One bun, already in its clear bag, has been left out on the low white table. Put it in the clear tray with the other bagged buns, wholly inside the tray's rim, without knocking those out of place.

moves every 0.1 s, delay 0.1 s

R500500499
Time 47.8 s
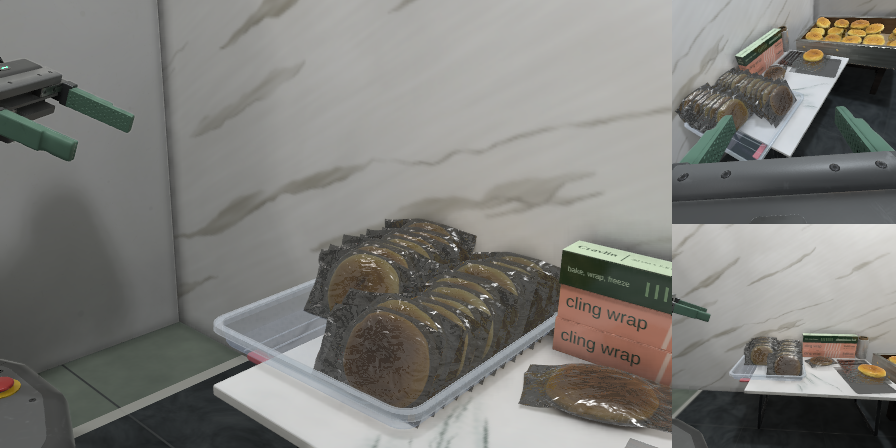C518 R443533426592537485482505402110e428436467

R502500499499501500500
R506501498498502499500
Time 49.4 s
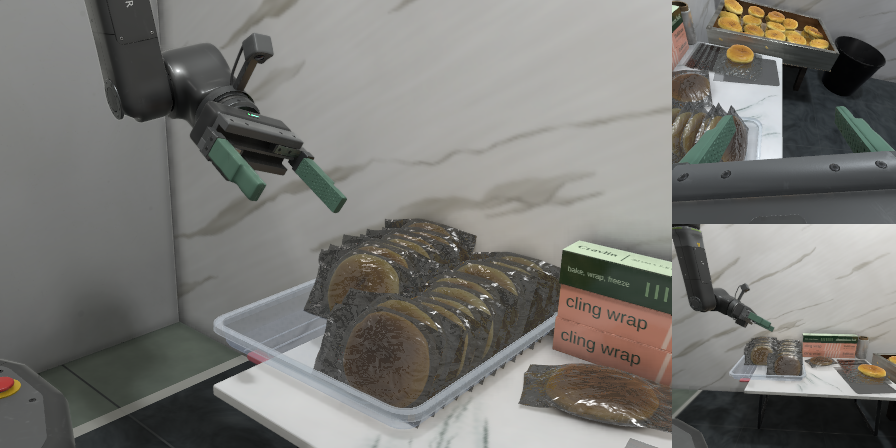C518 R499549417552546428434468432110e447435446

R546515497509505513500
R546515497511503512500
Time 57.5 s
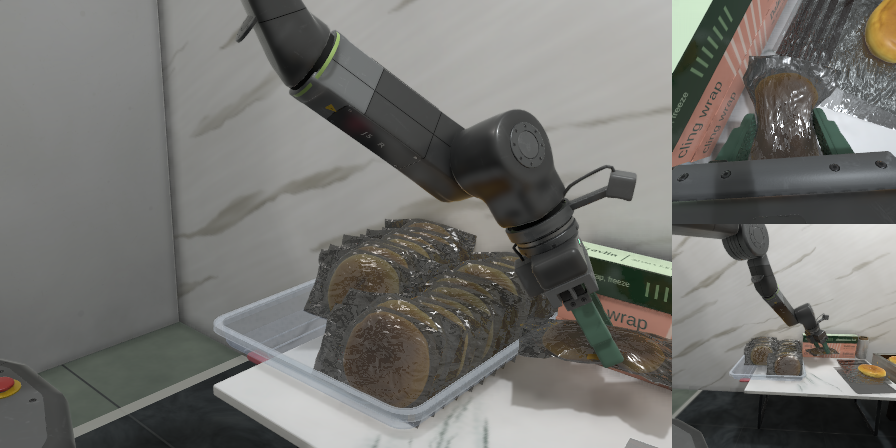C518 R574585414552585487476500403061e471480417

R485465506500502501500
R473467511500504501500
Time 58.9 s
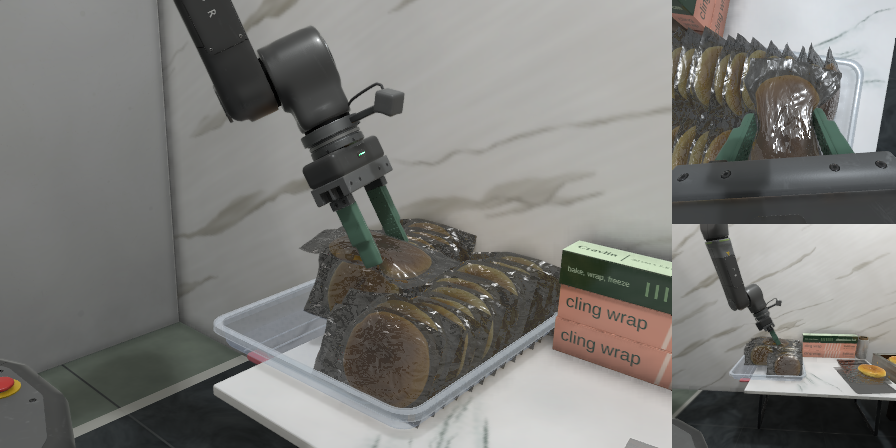C518 R512570441542588478449503414061e451435440

R459514517502505502500
R467527513501504501500
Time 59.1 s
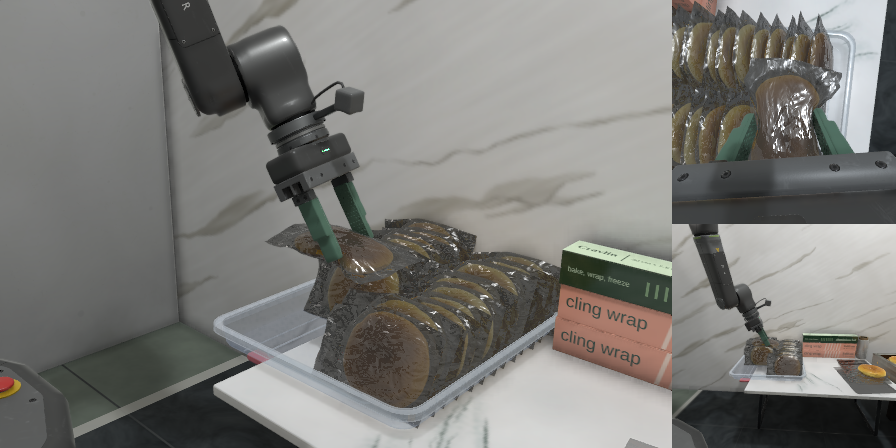C518 R502571445540589478446504416061e448435444

R481537507
R492541502500501500500
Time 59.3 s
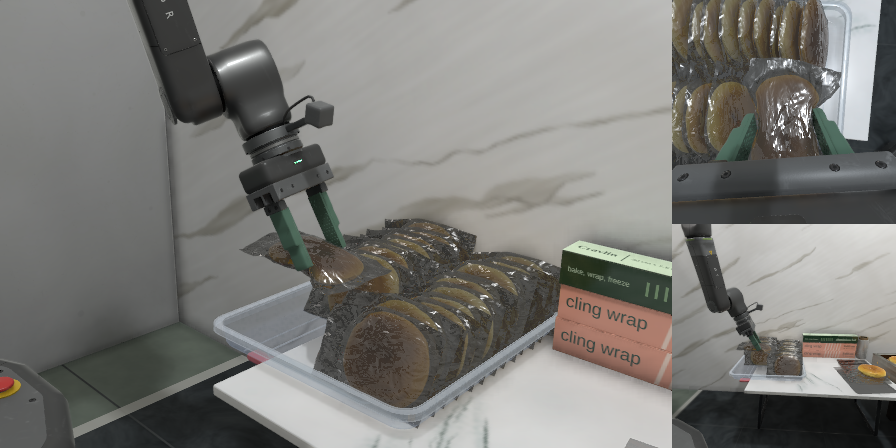C518 R497576448539589477444504417061e448438446

R498540500
R499535500
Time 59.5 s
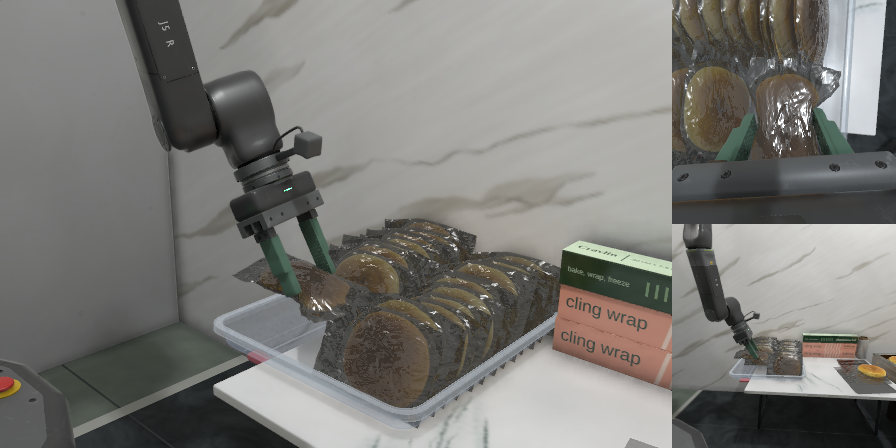C518 R495588448539589476443503418061e452450449

R500527500
R500520500
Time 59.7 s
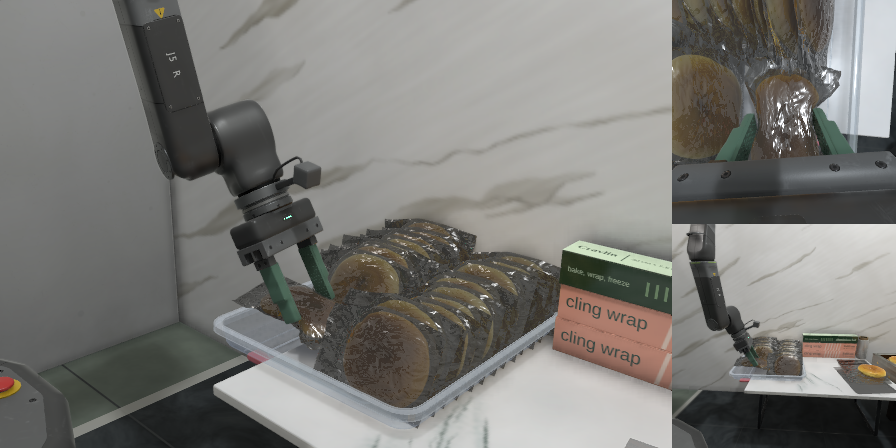C518 R495593448539589476443503418061e453454449

R500514500
R500510499
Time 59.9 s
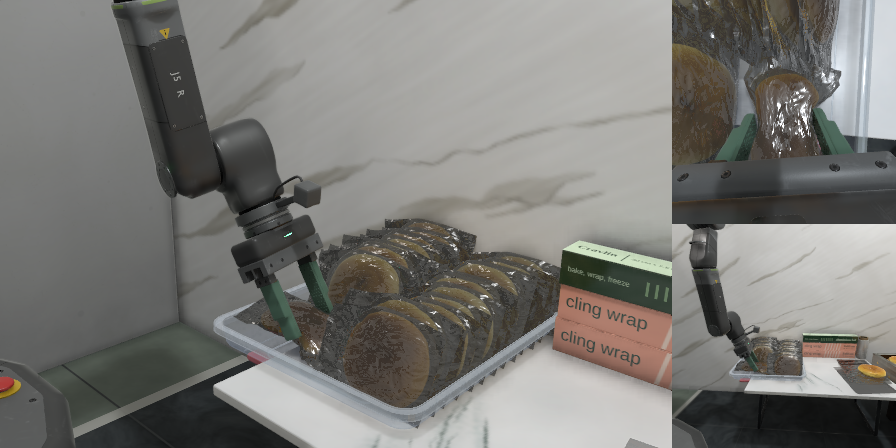C518 R495599449539589477443503418061e454460450

R500505499
hold
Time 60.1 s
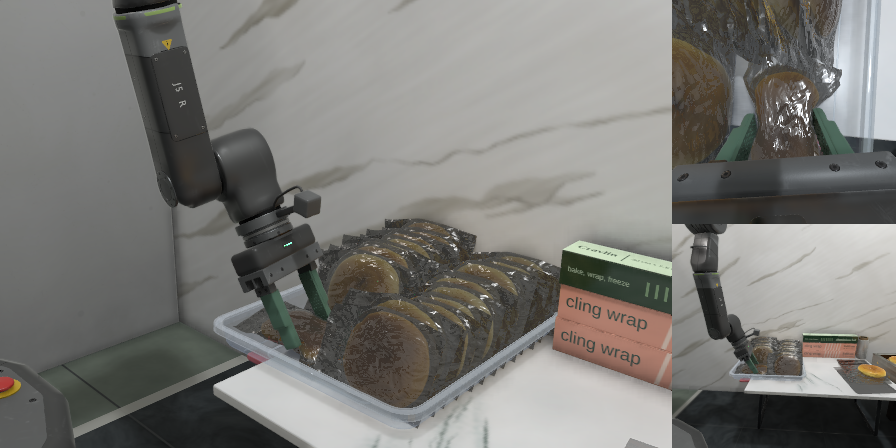C518 R495601448539589477443504418061e455461449

hold
R500500500500500501537
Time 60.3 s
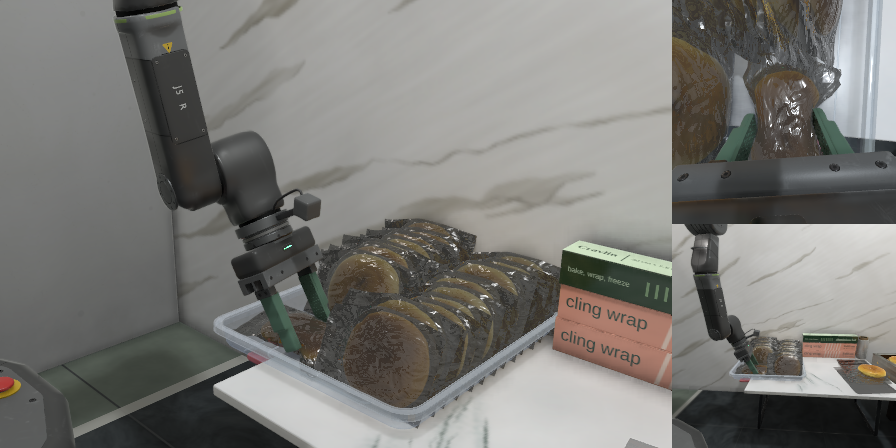C518 R495601448539589477443504418061e455461450

hold
R500500499501500500500
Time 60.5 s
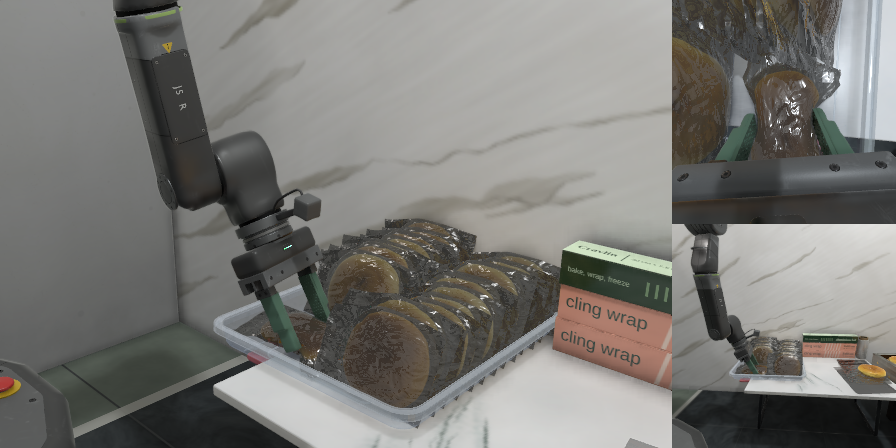C518 R495601448539589476443503418061e454461450

hold
hold
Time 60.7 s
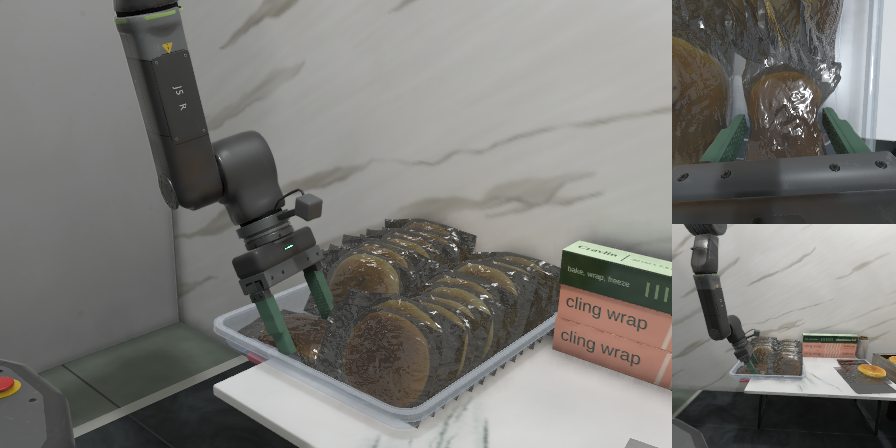C518 R495601448539589477443503418093e455461449

R499499500
R499498500
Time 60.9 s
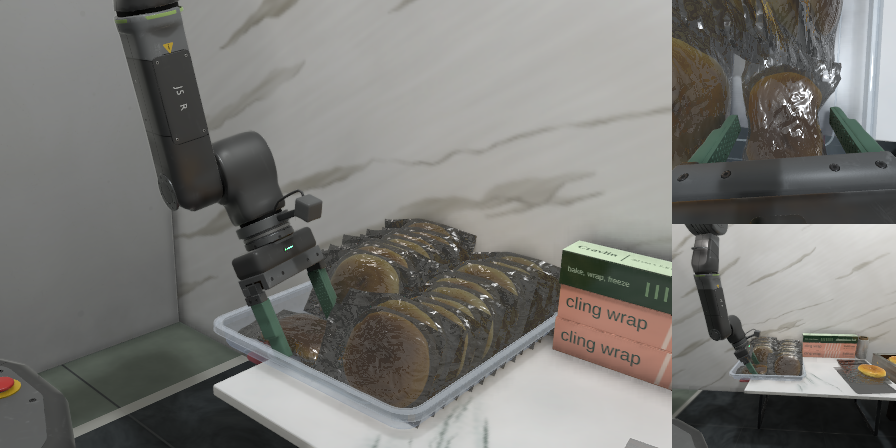C518 R495601448539589477443504418098e455461449

R500494500
R500488499
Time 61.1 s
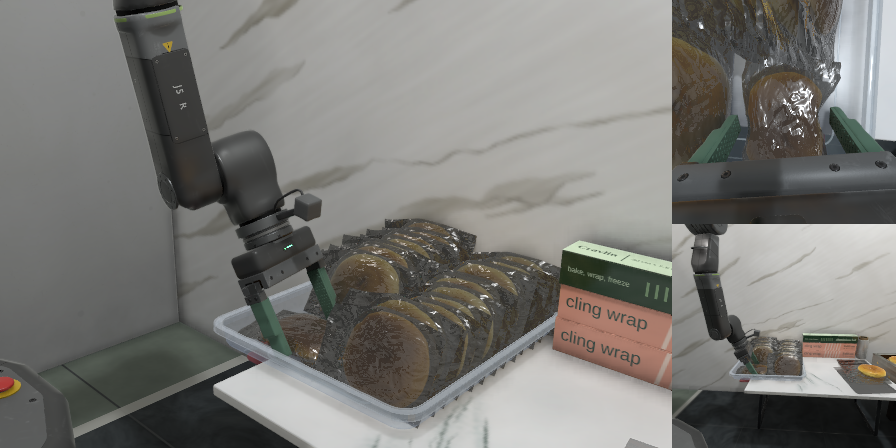C518 R495600448539589477443504418098e455460449

R500477499
R499466499
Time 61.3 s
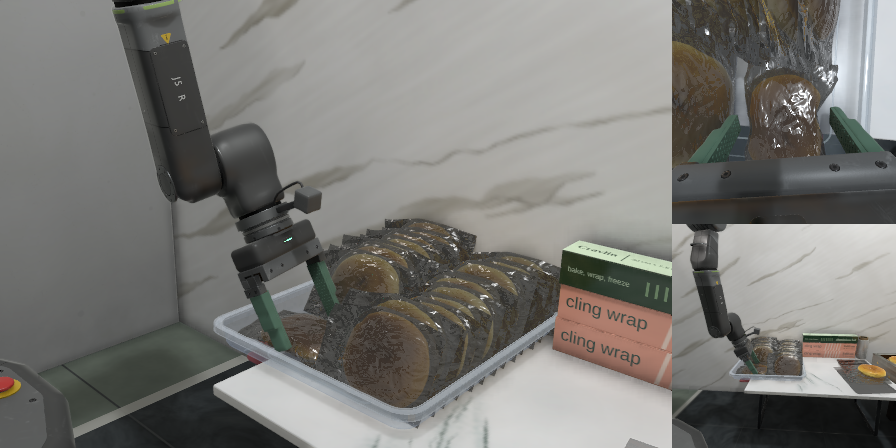C518 R495598448539589477443504418098e454459449

R493457497
R489453496
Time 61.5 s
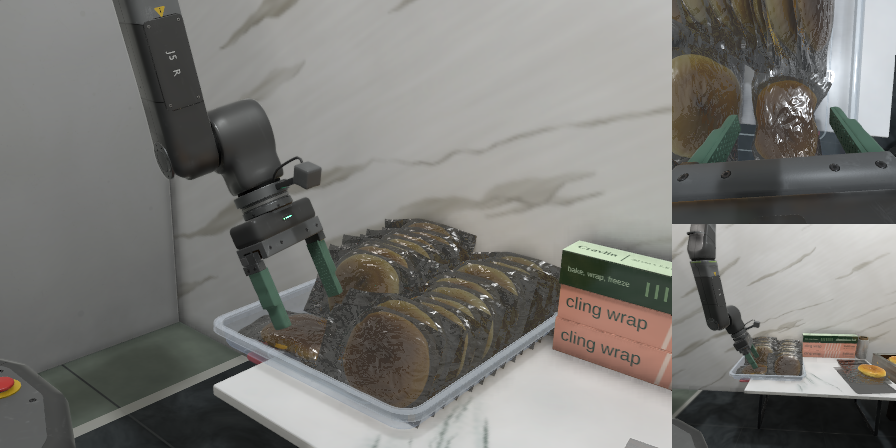C518 R494586448539589477443504418098e451447448

R487457495
R487464495
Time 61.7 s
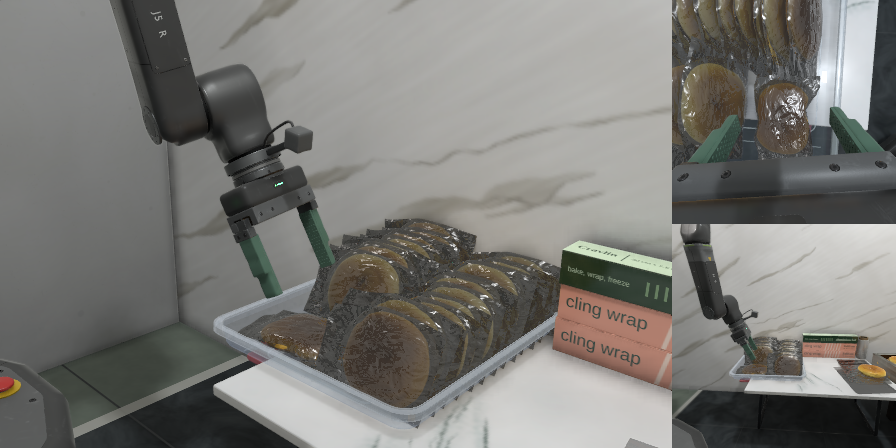C518 R491577447539589477443504418098e447437447

R491475496
R494485498
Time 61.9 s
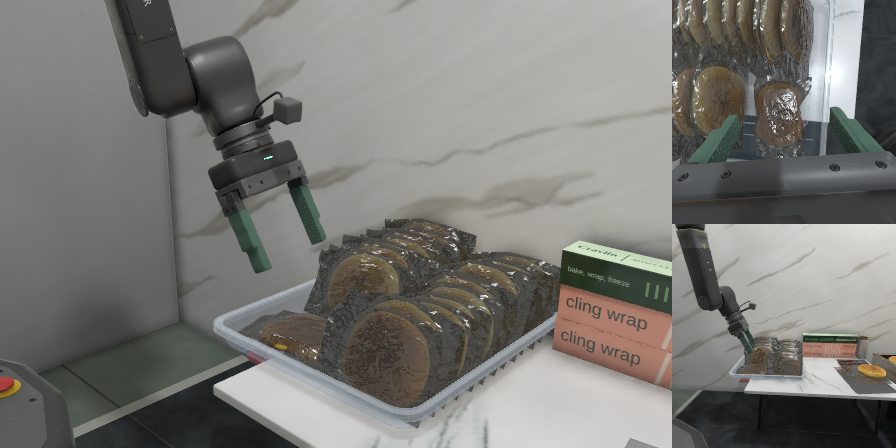C518 R489571446539589477443504418098e445431446

R497493499
hold
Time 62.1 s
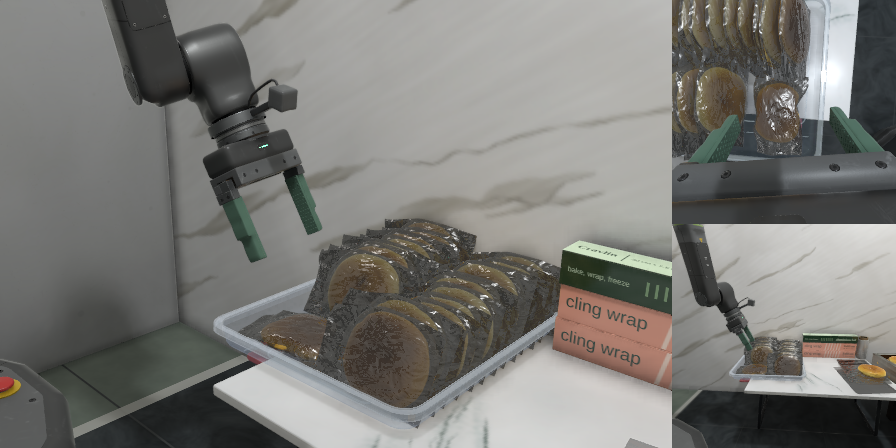C518 R488569446539589477443504418098e443430446

hold
R500500499
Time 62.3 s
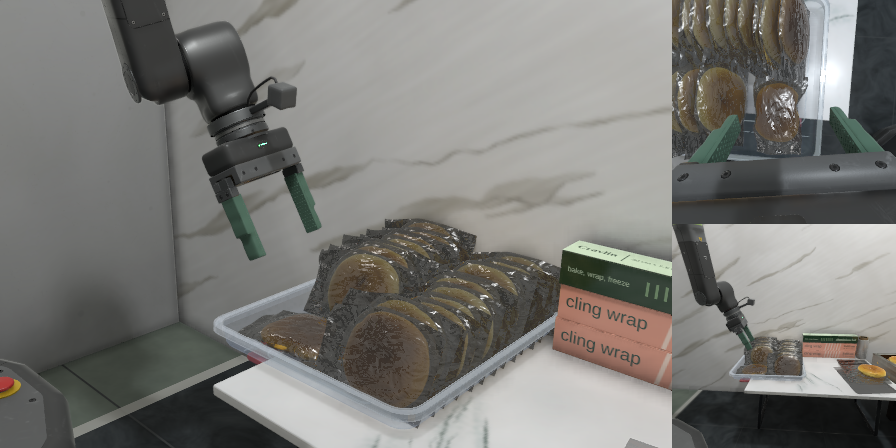C518 R488569446539589477443504418098e443430446

hold
hold
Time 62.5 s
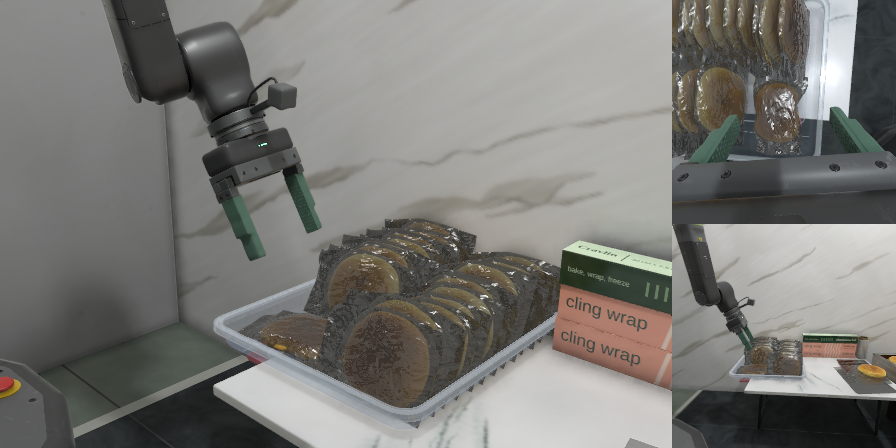C518 R488569446539589477443504418098e444430446

hold
hold
